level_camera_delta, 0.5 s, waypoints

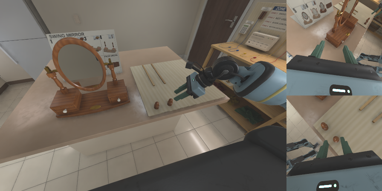R 169 356 343, -56 81 15, 24 -1 97, 40. L -553 210 229, 58 58 58, 71 -1 -70, 60. Base. Camera 450, 0 72 69, 100 0 0

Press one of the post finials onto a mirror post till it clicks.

R489544507500499500513 L500500500 B500500500
